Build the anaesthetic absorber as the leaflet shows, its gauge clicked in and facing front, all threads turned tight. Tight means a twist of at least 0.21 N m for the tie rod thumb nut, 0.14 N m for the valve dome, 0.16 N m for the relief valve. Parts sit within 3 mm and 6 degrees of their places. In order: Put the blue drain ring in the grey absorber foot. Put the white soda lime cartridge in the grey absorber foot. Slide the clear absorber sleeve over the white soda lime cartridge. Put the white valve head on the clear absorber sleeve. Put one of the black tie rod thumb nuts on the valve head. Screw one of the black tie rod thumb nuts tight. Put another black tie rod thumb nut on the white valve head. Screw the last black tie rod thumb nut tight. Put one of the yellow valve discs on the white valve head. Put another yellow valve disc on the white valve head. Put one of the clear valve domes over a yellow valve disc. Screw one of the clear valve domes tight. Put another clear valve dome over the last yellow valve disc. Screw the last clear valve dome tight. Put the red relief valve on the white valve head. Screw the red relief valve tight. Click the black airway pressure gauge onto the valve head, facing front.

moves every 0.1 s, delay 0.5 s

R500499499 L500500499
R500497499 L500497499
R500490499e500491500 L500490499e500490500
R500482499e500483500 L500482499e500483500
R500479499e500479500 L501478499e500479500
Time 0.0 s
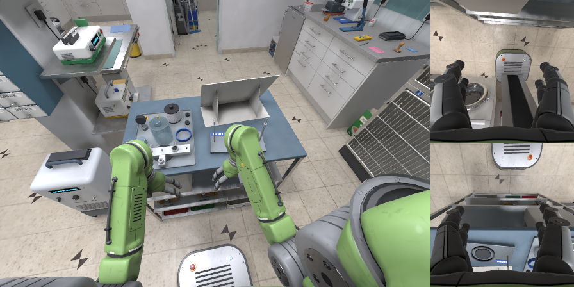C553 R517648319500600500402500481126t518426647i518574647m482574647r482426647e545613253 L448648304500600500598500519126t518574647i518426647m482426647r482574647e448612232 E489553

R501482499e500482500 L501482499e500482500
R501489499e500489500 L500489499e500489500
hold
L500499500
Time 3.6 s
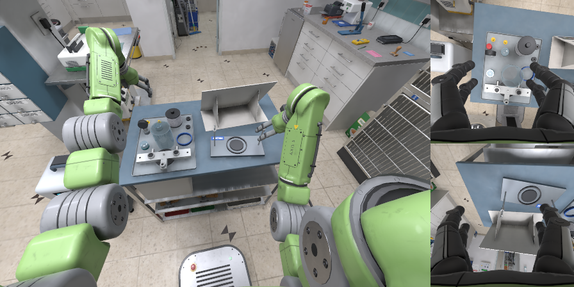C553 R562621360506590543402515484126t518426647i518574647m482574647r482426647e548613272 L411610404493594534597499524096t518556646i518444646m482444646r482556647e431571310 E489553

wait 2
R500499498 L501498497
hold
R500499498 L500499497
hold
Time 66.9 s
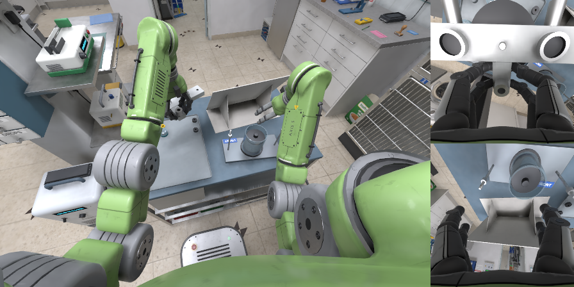C557 R560619363506590543403515482126t518426647i518574647m482574647r482426647e548611275 L464611357500600500579500561025t518519646i518479646m482479646r482520645e455576285 E488557

B500500424
B500500425
B500500430
B501499438
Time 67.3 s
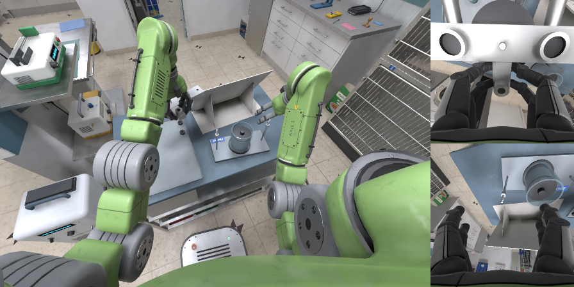C557 R560619363506590543403515482126t518426647i518574647m482574647r482426647e548610275 L465611357500600500579499561025t518519646i518479646m482479646r482520645e455576285 E488557

B500499448
B500500460
B500500474
hold
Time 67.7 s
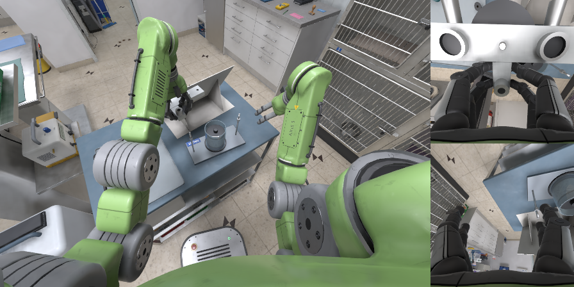C558 R560620363506590543403515482126t518426647i518574647m482574647r482426647e548610275 L464611357500600500579500561025t518519646i518479646m482479646r482520645e455576284 E488557

hold
hold
hold
Lt500459472i500556452r500446456
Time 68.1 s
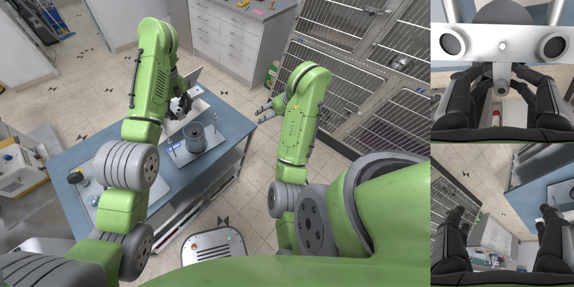C557 R560620363506590543403515482126t518426647i518574647m482574647r482426647e547611275 L464611357500600500579500561025t518519646i518479646m482479646r482520645e455576285 E488557

hold
hold
hold
hold
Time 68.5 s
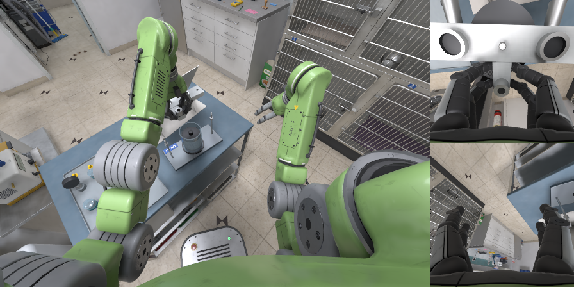C557 R560619363506590543403515482126t518426647i518574647m482574647r482426647e548611275 L464611357500600500579500561025t518519646i518479646m482479646r482520645e455576285 E488557

E502500
E518500
E547500
E581500
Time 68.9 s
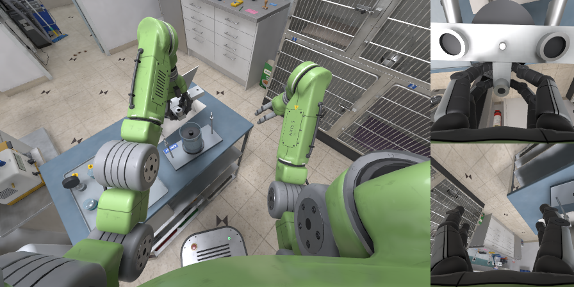C557 R560619363506590543403515482126t518426647i518574647m482574647r482426647e548611275 L464611357500600500579500561025t518519646i518479646m482479646r482520645e455576285 E488557

E605500
E612500
E598500
E566500
hold
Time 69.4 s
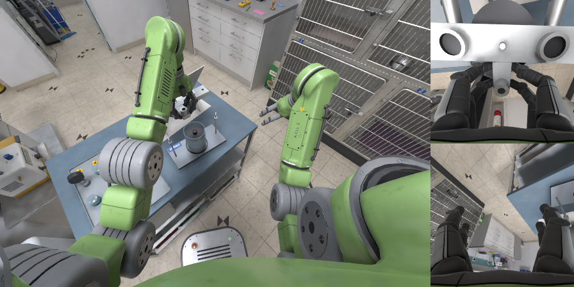C557 R568619359509590543402515488126t518426647i518574647m482574647r482426647e550611272 L472611359500600500583500556025t518519646i518479646m482479646r482520645e458576288 E491557

hold
hold
hold
hold
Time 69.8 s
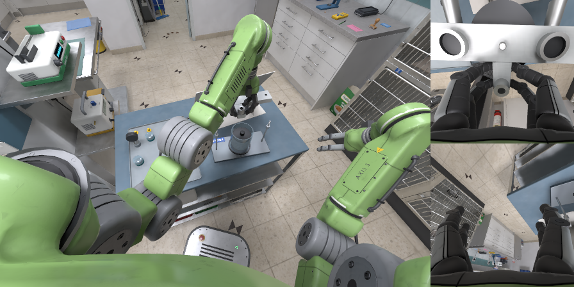C557 R615619318526590535406515531126t518426647i518574647m482574647r482426647e563611247 L529611359500600500599500515025t518519646i518479646m482479646r482520645e486576300 E516557

hold
L503507502
L508518505
L513529508502500501500
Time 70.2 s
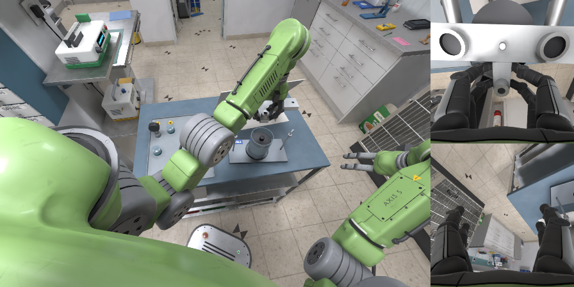C557 R625619303530590532410515542126t518426647i518574647m482574647r482426647e564611239 L544611354500600500600500503025t518519646i518479646m482479646r482520645e494576301 E523557

L516534511503500501500
L515535510e512521508
L512530507502500500500
L507523504
L503516501
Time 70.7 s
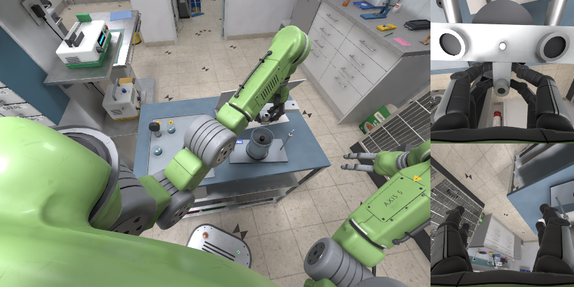C557 R625619303530590532410515542126t518426647i518574647m482574647r482426647e564611239 L547617356500600500600500503025t518519646i518479646m482479646r482520645e496579302 E523557

L500508500
L499501499
hold
hold
